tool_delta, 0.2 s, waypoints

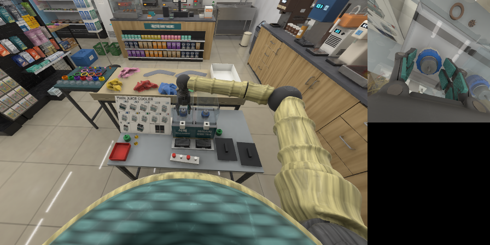R -3 622 621, -1 100 0, 99 1 17, 64. Base. Head 1 50. Camera 844, 0 77 64, 100 0 0

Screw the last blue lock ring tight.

R500500499499500450499 B500500500
